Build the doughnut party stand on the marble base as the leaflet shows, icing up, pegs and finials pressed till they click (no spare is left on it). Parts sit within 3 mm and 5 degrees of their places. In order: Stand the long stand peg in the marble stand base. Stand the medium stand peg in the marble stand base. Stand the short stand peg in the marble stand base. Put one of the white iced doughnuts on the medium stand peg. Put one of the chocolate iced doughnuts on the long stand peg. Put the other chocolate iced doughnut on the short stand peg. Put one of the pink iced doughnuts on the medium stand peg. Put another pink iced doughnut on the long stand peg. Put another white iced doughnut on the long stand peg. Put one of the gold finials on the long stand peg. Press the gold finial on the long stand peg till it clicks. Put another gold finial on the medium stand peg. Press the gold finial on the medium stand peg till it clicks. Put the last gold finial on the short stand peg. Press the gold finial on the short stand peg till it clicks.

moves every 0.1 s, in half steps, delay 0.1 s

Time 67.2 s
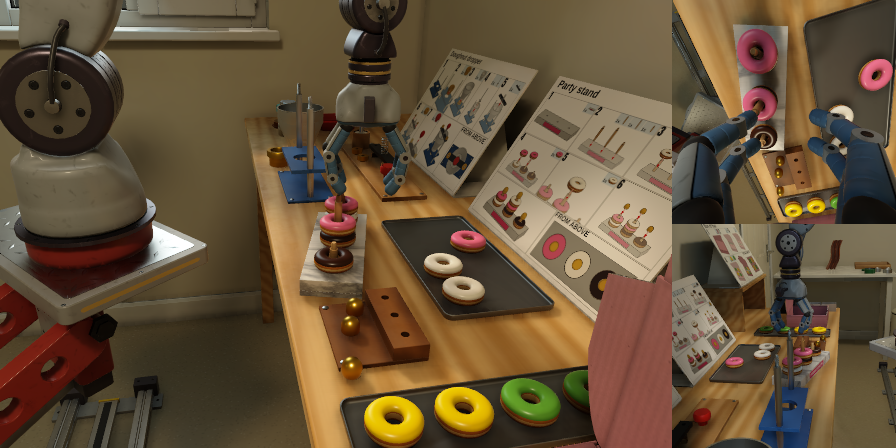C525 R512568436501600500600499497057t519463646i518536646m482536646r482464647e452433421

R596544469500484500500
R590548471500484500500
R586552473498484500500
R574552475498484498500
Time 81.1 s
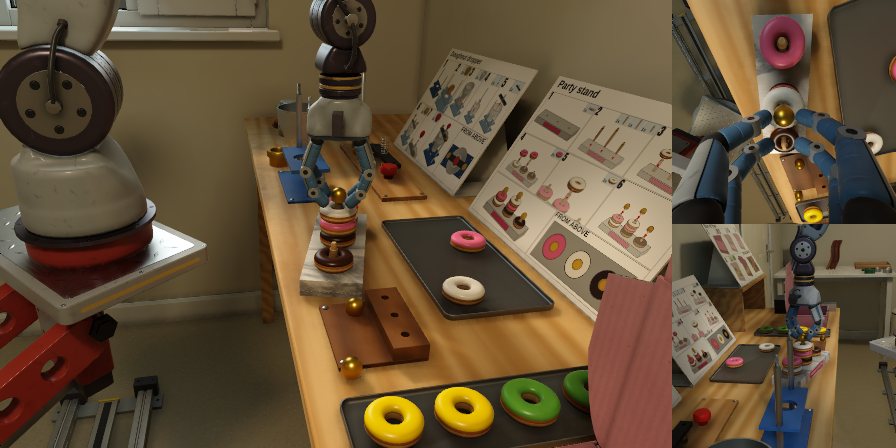C525 R501572435500600500600500493025t519480647i518521647m482520646r482481647e449432421

R500496500t500505500i500494500m500495500r500506500
Rt500505500i500494500m500494500r500505500
Rt500505500i500497500m500495500r500505500
Rt500509496i500486494m500488495r500512495
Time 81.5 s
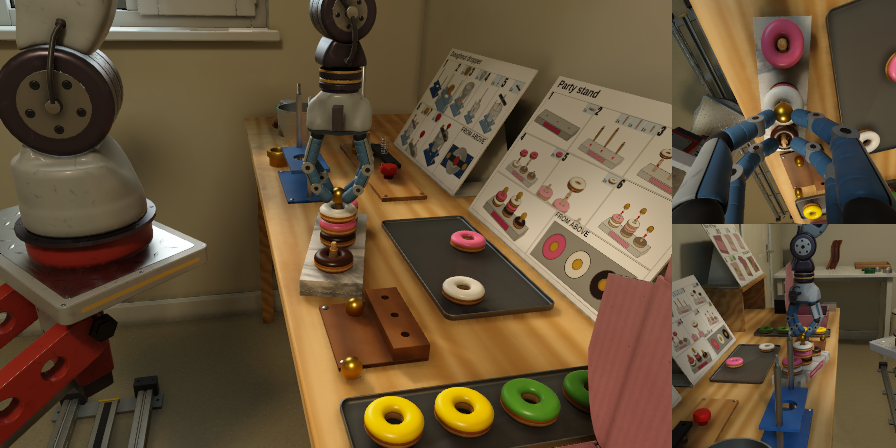C525 R501571435500600500600500493015t519485647i518516647m482514647r482486647e448431420

R500504500t500520489i500469482m500473484r500527484
R498510500t500527483i500459473m500466476r500534476
R496518498t500522488i500466480m500476484r500524484
R496526498t500516493i500472485m500482490r500518490
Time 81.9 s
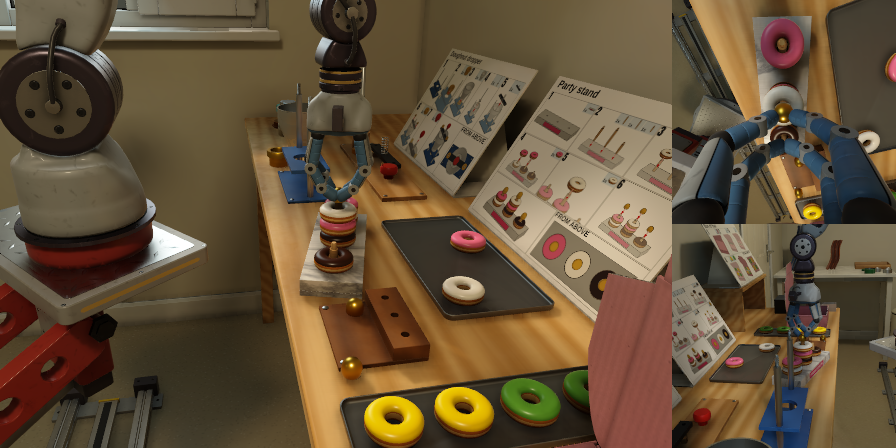C525 R501571435500600500600500493009t519488645i518513646m482505643r482495643e448431420

R496526498t500510496i500478489m500488494r500512494
Rt500505498i500484493m500494497r500506497
Rt500501501i500490497m500500501r500501500
Rt500500502i500491498m500501501r500499501
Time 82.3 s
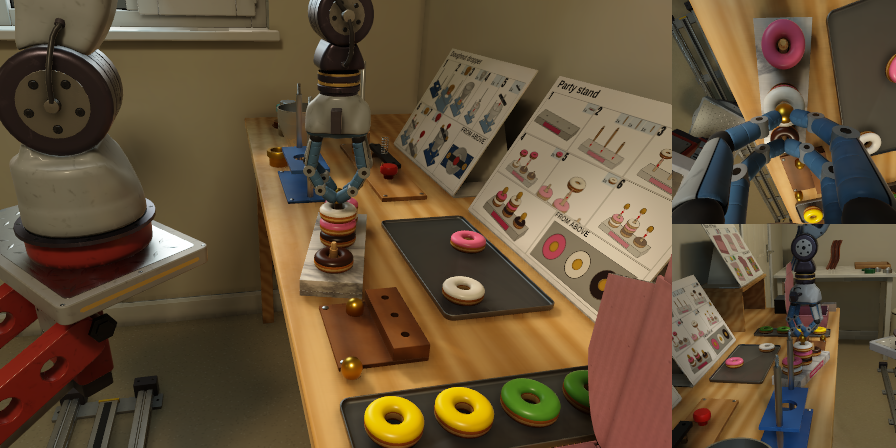C525 R501572435501600502600499493008t519491643i518515646m482506643r482495643e448431420

Rt500500502i500492498
R498518500t500500501i500496499m500499499r500501499
R502512500t500500499i500499500r500501499
Rt500499500i500499500m500500499r500500499
R502516498i500501500
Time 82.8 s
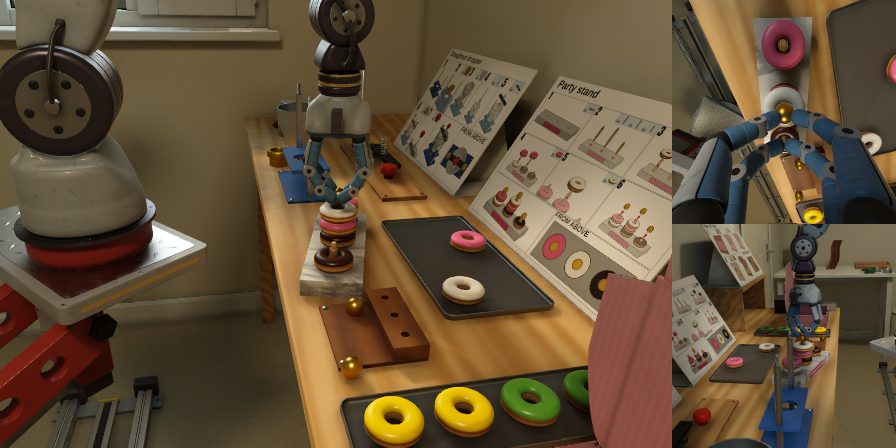C525 R501572435500600502600500493010t519490642i518516646m482507644r482493644e448431420

R500516500t500498501m500501500r500499500
R500518500t500496502i500501500m500502500r500498500
Rt500493503i500502500m500504500r500496500
Rt500492504m500503500r500497500
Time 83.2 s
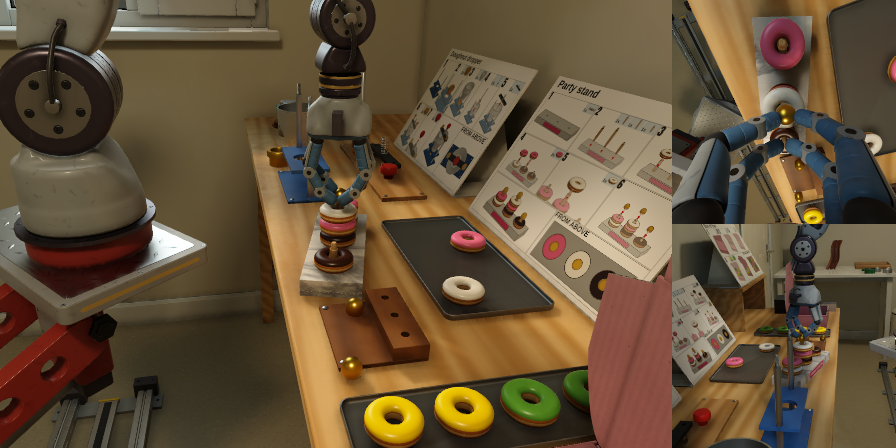C525 R501573435500600501600500493016t519488642i518520646m482509644r482492644e449432420

Rt500496501i500499499
hold
hold
Rt500502499
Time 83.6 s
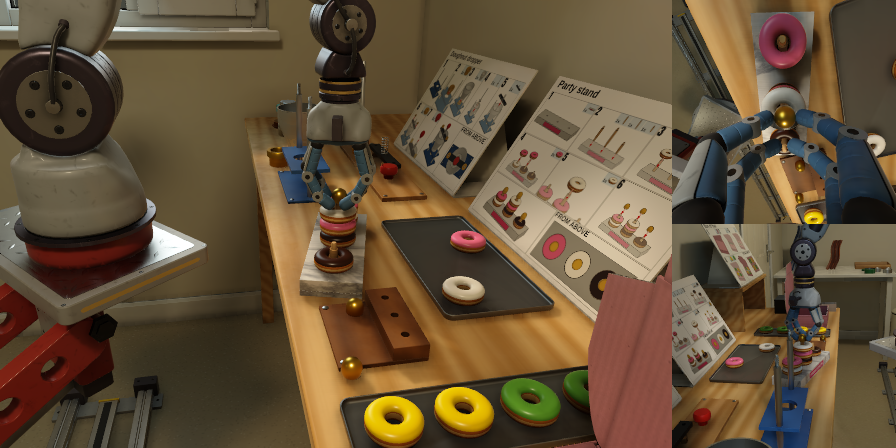C525 R501574435500600500600500493023t519482644i518520646m482511644r482489644e451432421

Rt500495503i500501501m500506503r500494503
Ri500498501m500505503
Rt500497502i500497500m500501501r500499501
Rt500503500i500494499m500495499r500504499
Rt500504499i500495498r500506498
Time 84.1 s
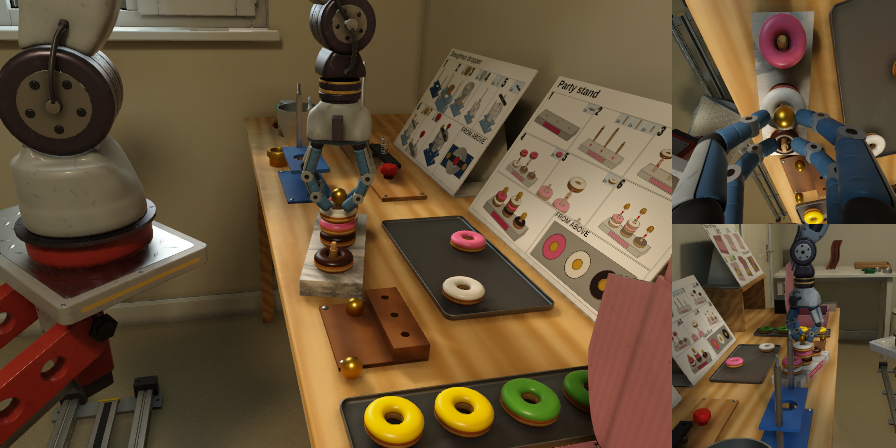C525 R501574435500600500600500493026t519478647i518520647m482515646r482485646e451432421

Rt500504499i500495498m500496499r500505499
Ri500496499
hold
Rm500499500
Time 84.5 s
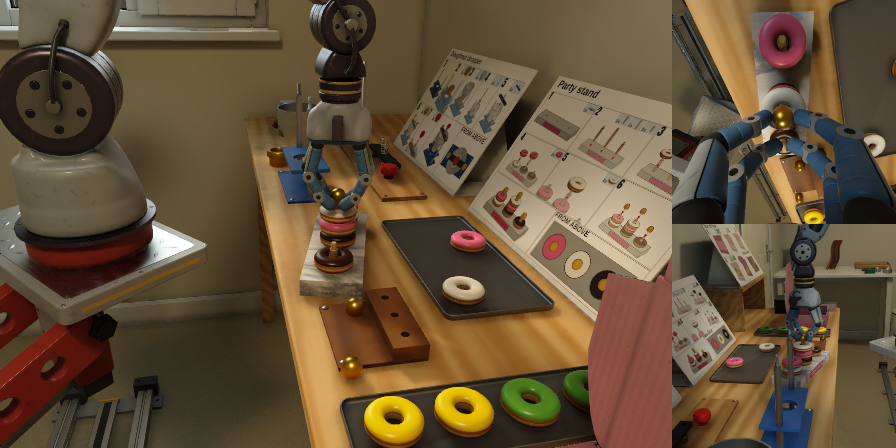C525 R501574435500600500600500493021t519481646i518518646m482510645r482491645e451432421

R500496500
R500488500
R500488500i500496499m500499500
hold
Rt500502500
